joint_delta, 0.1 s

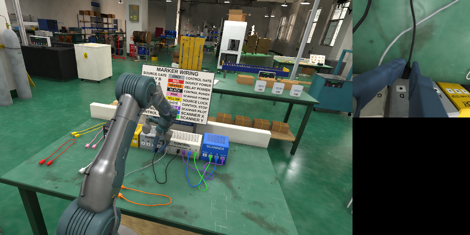R joints 19 33 94 17 55 -17, 592 -128 848, 5 24 -97, 21 95 25, 14. Torso joints 44. Base. Camera -337 -197 1481, 91 -3 -41, 0 -100 8

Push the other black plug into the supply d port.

R499504495500499500486 B500500500
